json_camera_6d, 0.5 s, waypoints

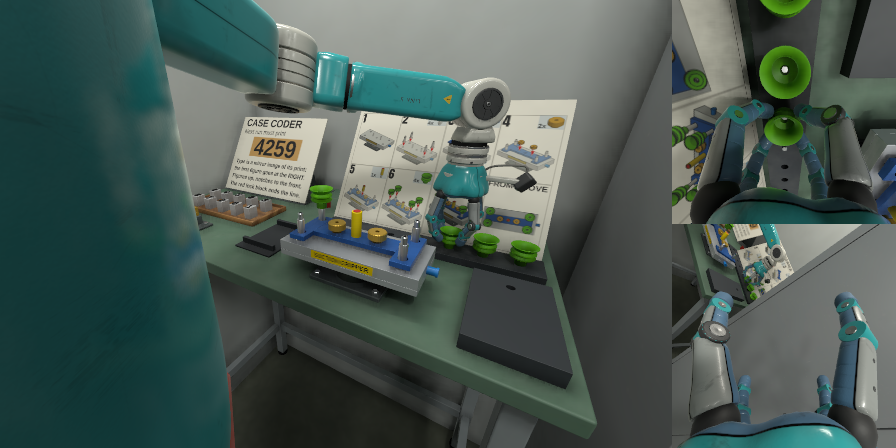R 424 9 -140, -13 -24 96, 97 -25 7, 126, tips 0 -73 123, 72 0 123, 0 72 123, -72 0 123. L 209 17 489, -1 92 39, 25 38 -89, 35, tips 0 24 124, 24 0 124, 0 -24 124, -24 0 124. Base. Head 59 23. Camera 253, 0 -92 -40
{"right": {"position": [0.424, 0.009, -0.140], "rotation": [-0.226, -0.938, -0.262, 0.965, -0.252, 0.069], "gripper": 0.126, "thumb": [0.000, -0.073, 0.123], "index": [0.072, 0.000, 0.123], "middle": [0.000, 0.072, 0.123], "ring": [-0.072, 0.000, 0.123]}, "left": {"position": [0.209, 0.017, 0.489], "rotation": [0.969, -0.092, 0.230, 0.248, 0.383, -0.890], "gripper": 0.035, "thumb": [0.000, 0.024, 0.124], "index": [0.024, 0.000, 0.124], "middle": [0.000, -0.024, 0.124], "ring": [-0.024, 0.000, 0.124]}, "base": [0.000, 0.000, 0.000], "head": [1.030, 0.409]}

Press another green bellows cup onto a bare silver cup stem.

{"right": {"position": [0.424, 0.009, -0.140], "rotation": [-0.227, -0.938, -0.262, 0.965, -0.252, 0.069], "gripper": 0.126, "thumb": [0.000, -0.073, 0.123], "index": [0.072, 0.000, 0.123], "middle": [0.000, 0.072, 0.123], "ring": [-0.072, 0.000, 0.123]}, "left": {"position": [0.191, -0.042, 0.443], "rotation": [0.969, -0.090, 0.230, 0.246, 0.386, -0.889], "gripper": 0.017, "thumb": [0.000, 0.009, 0.118], "index": [0.006, 0.000, 0.115], "middle": [0.000, -0.005, 0.114], "ring": [-0.005, 0.000, 0.115]}, "base": [0.000, 0.000, 0.001], "head": [1.020, 0.411]}
